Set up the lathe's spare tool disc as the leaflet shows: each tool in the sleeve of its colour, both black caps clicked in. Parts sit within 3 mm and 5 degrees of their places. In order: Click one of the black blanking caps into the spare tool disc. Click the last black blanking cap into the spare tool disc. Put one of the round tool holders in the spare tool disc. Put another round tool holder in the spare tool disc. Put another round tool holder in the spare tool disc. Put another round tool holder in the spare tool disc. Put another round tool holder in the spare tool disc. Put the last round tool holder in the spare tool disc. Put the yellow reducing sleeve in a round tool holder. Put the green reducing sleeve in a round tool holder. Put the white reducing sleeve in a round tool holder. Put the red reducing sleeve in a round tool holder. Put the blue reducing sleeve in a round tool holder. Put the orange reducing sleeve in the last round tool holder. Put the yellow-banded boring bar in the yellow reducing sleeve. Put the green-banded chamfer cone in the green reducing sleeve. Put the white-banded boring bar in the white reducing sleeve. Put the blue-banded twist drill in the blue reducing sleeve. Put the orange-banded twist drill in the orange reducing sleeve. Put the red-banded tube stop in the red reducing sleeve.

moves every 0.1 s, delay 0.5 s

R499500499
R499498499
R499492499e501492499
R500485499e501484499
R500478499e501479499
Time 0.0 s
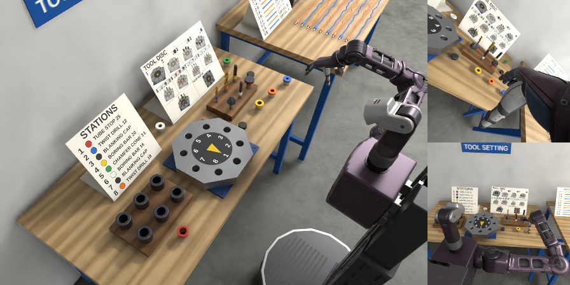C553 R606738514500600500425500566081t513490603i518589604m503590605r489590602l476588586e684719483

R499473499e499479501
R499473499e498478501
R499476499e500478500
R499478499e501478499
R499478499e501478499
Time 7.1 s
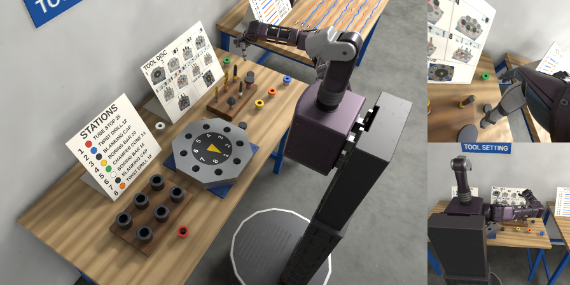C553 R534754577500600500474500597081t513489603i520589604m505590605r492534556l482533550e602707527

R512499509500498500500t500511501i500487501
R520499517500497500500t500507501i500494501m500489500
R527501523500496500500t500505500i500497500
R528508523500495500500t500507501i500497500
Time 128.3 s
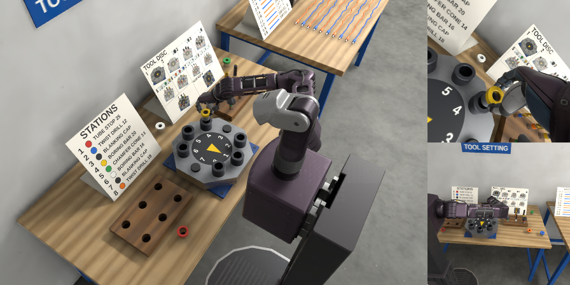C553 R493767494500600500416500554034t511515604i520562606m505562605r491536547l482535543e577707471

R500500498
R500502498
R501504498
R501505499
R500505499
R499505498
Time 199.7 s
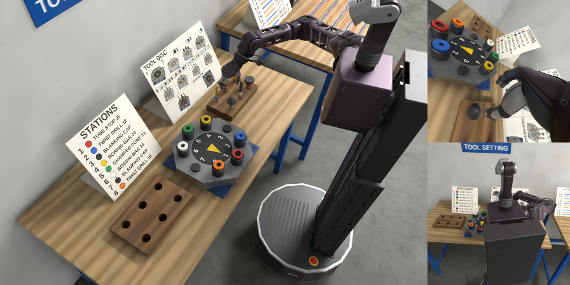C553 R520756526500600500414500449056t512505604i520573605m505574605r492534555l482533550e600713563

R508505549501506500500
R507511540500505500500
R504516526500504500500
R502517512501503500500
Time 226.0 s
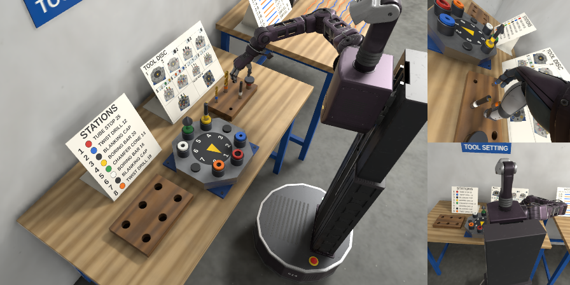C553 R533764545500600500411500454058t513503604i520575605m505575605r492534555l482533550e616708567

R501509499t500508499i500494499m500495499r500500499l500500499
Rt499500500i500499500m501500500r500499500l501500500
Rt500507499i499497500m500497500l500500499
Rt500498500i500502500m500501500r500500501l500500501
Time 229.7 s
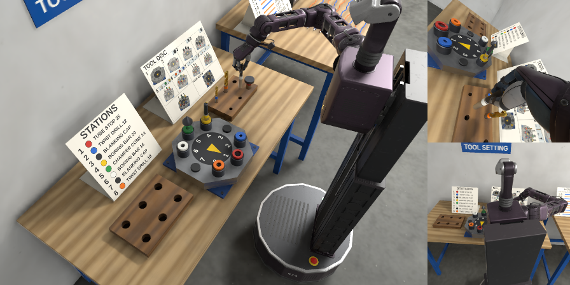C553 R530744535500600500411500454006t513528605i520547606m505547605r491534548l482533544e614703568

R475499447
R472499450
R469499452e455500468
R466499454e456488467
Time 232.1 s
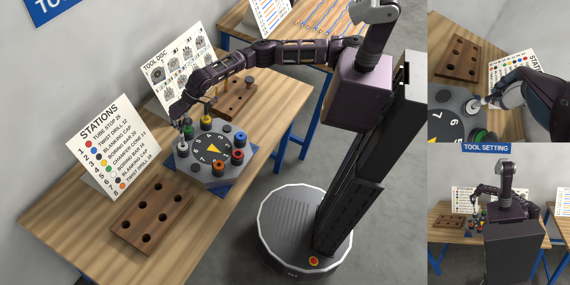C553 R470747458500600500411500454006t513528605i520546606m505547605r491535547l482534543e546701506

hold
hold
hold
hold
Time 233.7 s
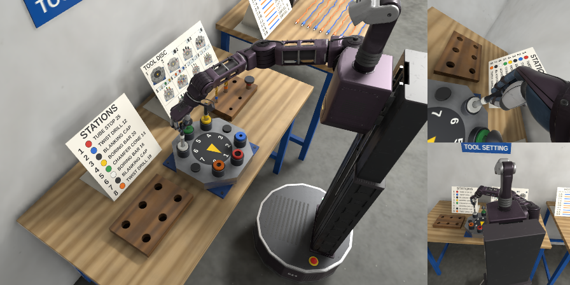C553 R471751459498600500411498454006t513528605i520546606m505547605r491535547l482534543e547703508

R501505500
R501505500
R501505500
R501504499
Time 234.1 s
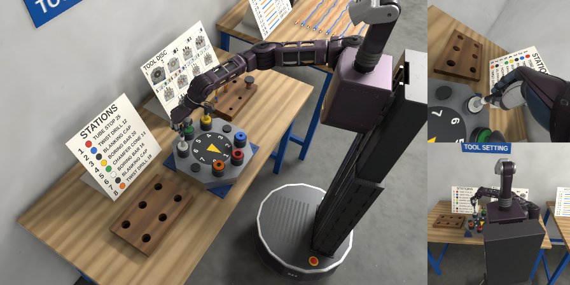C553 R470754459498600501411498454006t513528605i520546606m505547605r491535547l482534543e547705507

R501504499
R501505499
R501505499
R501505499
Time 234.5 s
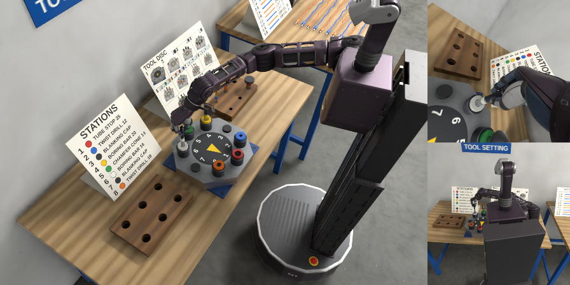C553 R470756459498600501411498454006t513528605i520546606m505547605r491535547l482534543e547706507

R501505499
R501505500
R501505500
R501506499
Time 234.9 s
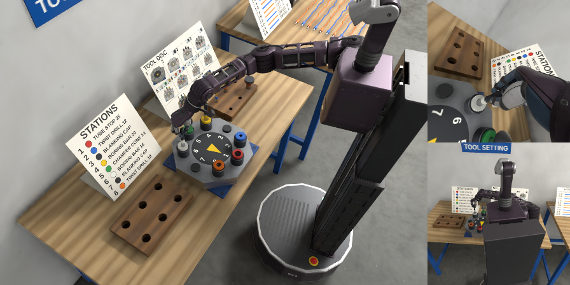C553 R470759459498600500411498454006t513528605i520546606m505547605r491535547l482534543e548708506

R501499499
hold
hold
hold
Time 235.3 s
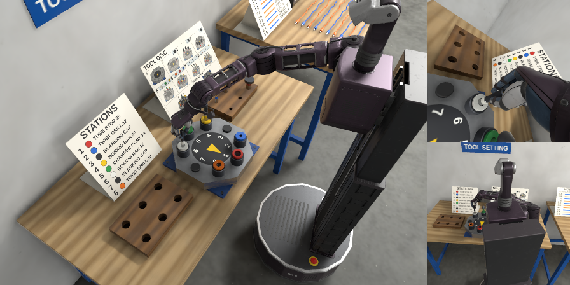C553 R470761459498600500411498454006t513528605i520546606m505547605r491535547l482534543e548709505

Rt502512496m500496498r500501499l500501500
hold
Rt502511497m500497499
Rt501505499i499497499m500498499
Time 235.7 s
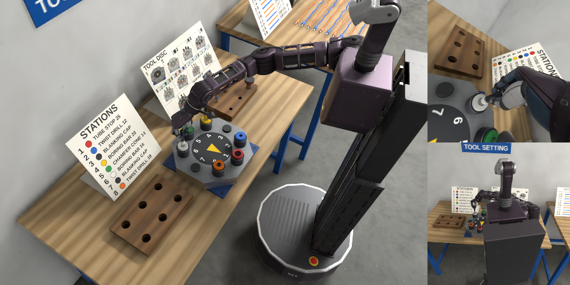C553 R470761459498600500411498454006t513528605i520546606m505547605r491535547l482534543e548709505

R501498499t500499500i500501500m500501500r500499500l500499500
R501494499t500497500i500503500m500503500
R501488500t500495500i500504500m500505500
R501477500t500488499i501514499m500513499r500499503l500500501
R501467500t500491500i500513500m500512500l501499504
R503465504500502499500r500499506
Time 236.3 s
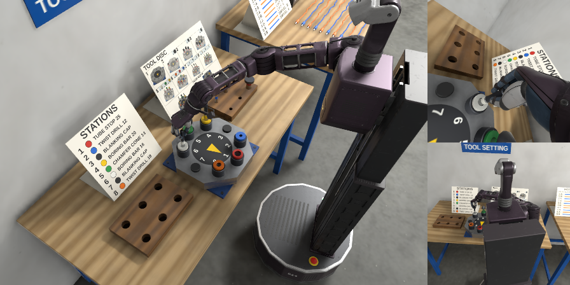C553 R470761459498600500411498454006t513528605i520546606m505547605r492536547l481535543e548709505

R506470512500504499500t500499500i499503500
R511479525500506499500r500500502
R517488538499508499500r500500502l500500501e511492541
R521494548499509499500l500500501
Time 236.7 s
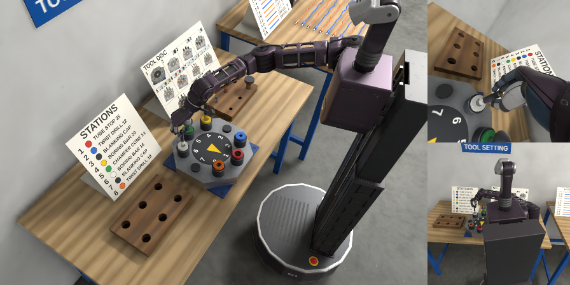C553 R470756459498600501411498454018t513522605i521552606m505553605r492535547l481534543e547707507

R523497552500510499500l500500501
R523499552500510499500r500500502l500500501
R523500552500510499500l500500501
R523501552500510499500l500500501
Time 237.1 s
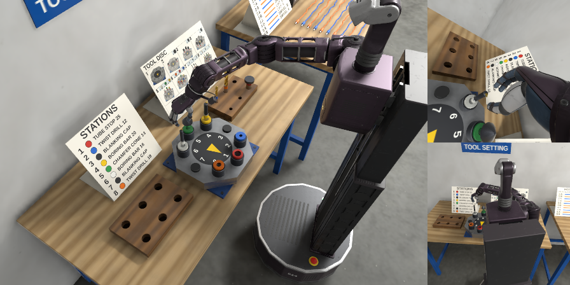C553 R473744464499600501409499458032t513517605i520561605m505562605r492534553l482533547e548701514

R523500553500510499500l501500501e530498536
R523500552500510499500e531496533
R523501551500510500500l500500501e534498531
R523505551500510500500l500500501e535500528
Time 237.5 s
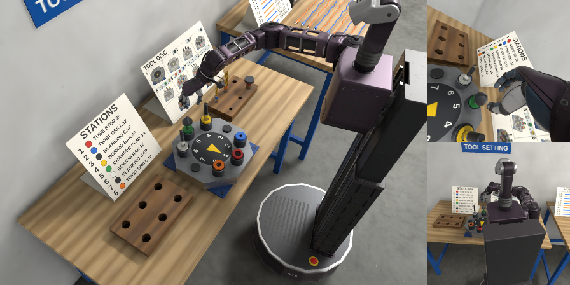C553 R481742485499600500404499471032t513517604i520561605m505562605r492534555l482533548e557700533

R523509551500510499500
R521517548501510499500
R519525544501510500500
R515533532500509500500
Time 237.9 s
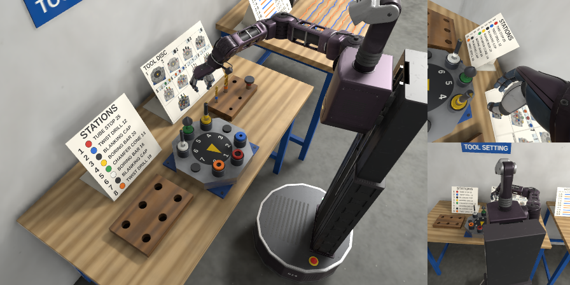C553 R491742507500600500401500485032t513517604i520561605m505562605r492534556l482533549e570700549

R510538520500508500500
R504535509501506500500
R501528502
R501517499
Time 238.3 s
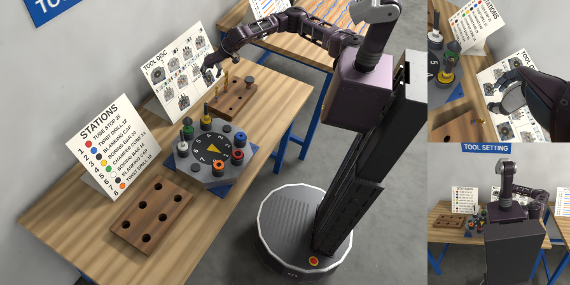C553 R500746528500600500400500500032t513517604i520561605m505562605r492534556l482533550e584701559

R501508499500500500500
R501502499
hold
hold
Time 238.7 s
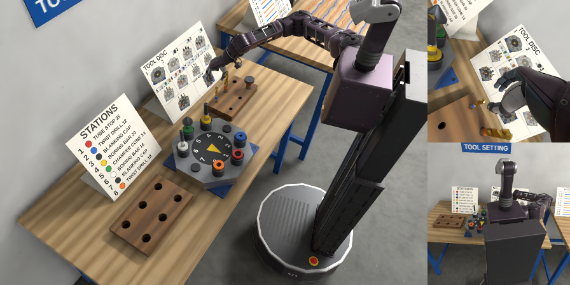C553 R505761538500600500401500511032t513517604i520561605m505562605r492534556l482533550e590707561

hold
hold
R500499498
hold
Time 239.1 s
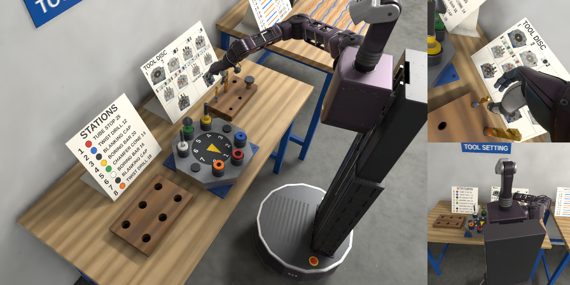C553 R505766538500600500401500512032t513517604i520561605m505562605r492534556l482533550e590709560

hold
R500506498
R500514498
R500523498e497508496
R500527499
R500523499
R500516499
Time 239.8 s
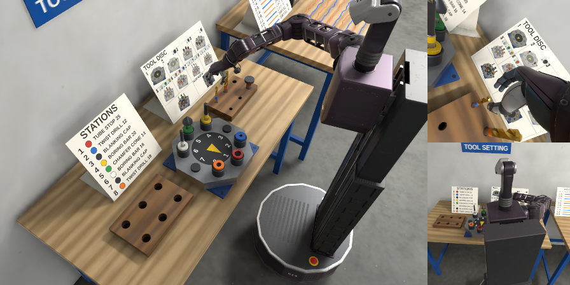C553 R504765538500600500401500512032t513517604i520561605m505562605r492534556l482533550e590709560

R501508499
hold
R501500499
hold
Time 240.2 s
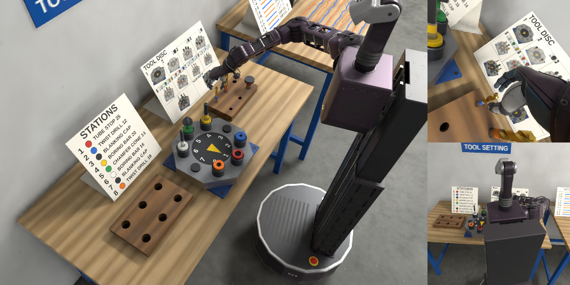C553 R504774538500600500401500512032t513517604i520561605m505562605r492534556l482533550e589713558

hold
Rt500505500i500495500m500495500
hold
Rt500505500i500495500m500495500
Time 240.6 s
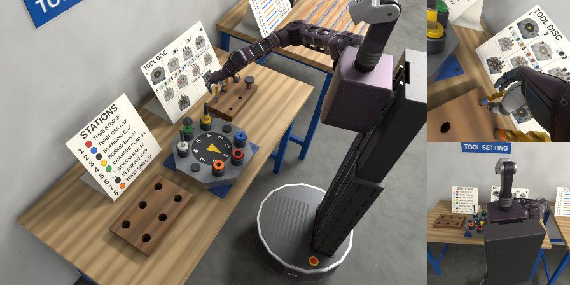C553 R504778538500600500401500512032t513517604i520561605m505562605r492534556l482533550e588715557

Rt500504500i500495500m500495500
Rt500504500i500495500m500495500
Rt500504500i500495500m500495500
Rt500504500i500494500m500495500
Rt500504500i500494500m500495500
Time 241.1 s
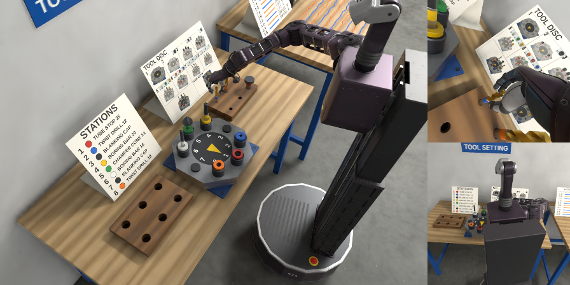C553 R504778538500600500401500512024t513521604i520557605m505558605r492534556l482533550e588715557

Rt500504500i500494500m500495500
Rt500505500i500494500m500495500
Rt499500500i500494500m500495500
Rt500504499i499497499m500499499
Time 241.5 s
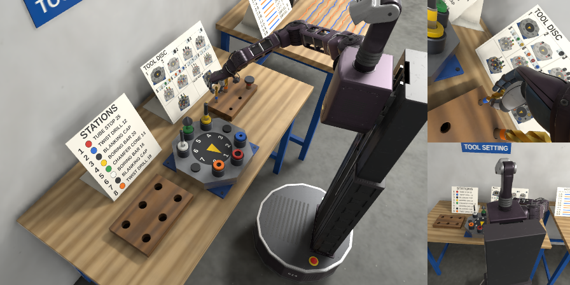C553 R504778538500600500401500512014t513525605i520552606m505552605r492534556l482533550e588715557

Rt501509497i498497498m500497498r500500498l500500499
Rt501514495i499498498m500497497l501500498
R500495499t502512496i500499498m500497498r500500497
R500487499t501509498i500499499m500498499l501500498
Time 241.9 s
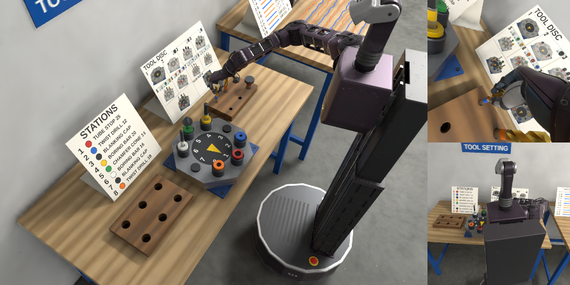C553 R504778538500600500401500512006t513528605i521546606m505547606r492534556l482533550e588715557

R500477499i499498498m500497498r500500498l500500498
R501471498t501507498m500496498r500500498l500500498
R501467498t501508497i499495498m500495497r500500498l500500498
R500463499t501509497i499495498r500500498
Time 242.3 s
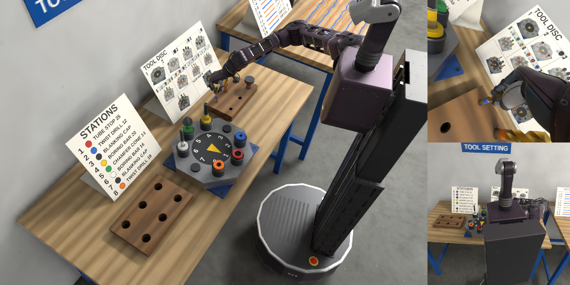C553 R504778538500600500401500512004t512529605i520543606m505546605r492534554l482533549e588715557

R501458496500497500500t501510497m500494498r500500498l500500498
R504453489500490500500r500500498e502476507
R508455479500485500500r500501498l500501498e502477506
R513461466500483500500m499494497e501481504
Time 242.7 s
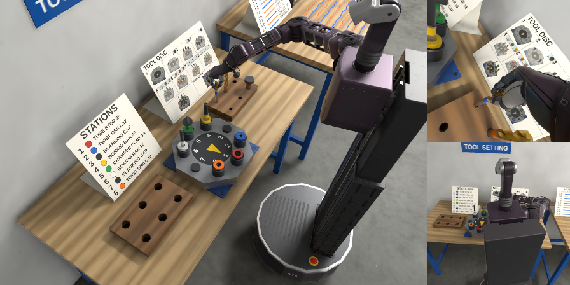C553 R504769538500600500401500512004t513530605i520546605m505548605r492534552l482533546e589712559

R517472456500483499500
R520481448500482499500
R520489445500481500500r499501499l500501499
R521494444500481500500
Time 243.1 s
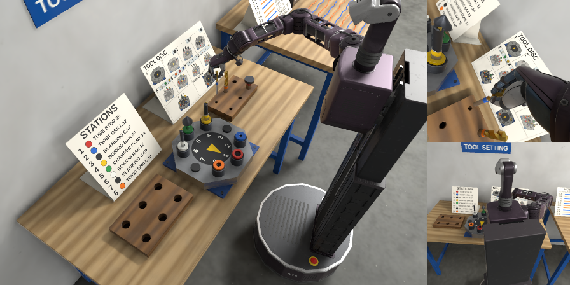C553 R505752535499600500400499503004t513530604i520545605m506547606r492534549l482533544e590704561

R521497443499481499500
R521499444499482499500
R521500443500482500500
R521501444500482500500e476501484
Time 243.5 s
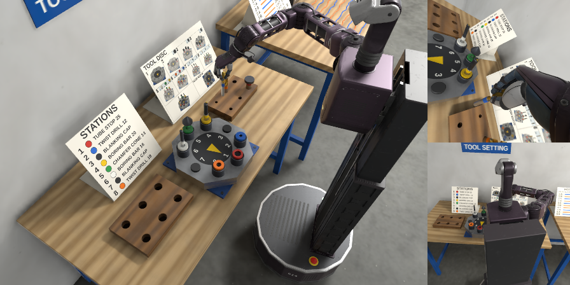C553 R512742517500600501402500478003t513530604i520545605m505547605r492534548l482534543e589699562

R520504448500483500500
R518508454499484500500
R514513465499487499500
R508517479500491499500
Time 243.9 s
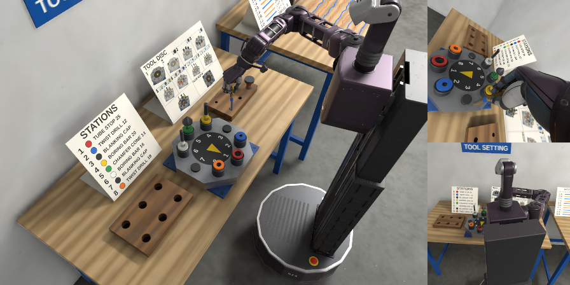C553 R520741495500600500411500454003t513530604i520545605m505547605r491535547l482535543e583700559

R503515491500495500500
R501510497
hold
hold
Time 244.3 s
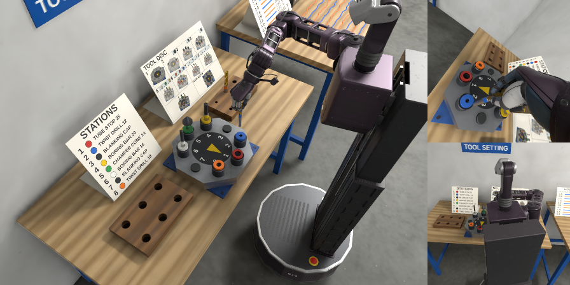C553 R528743475500600500425500434003t513530604i520545605m505547605r491535547l482535543e574701552

hold
R501501499
R501503499501500501500
R502505498502500502500
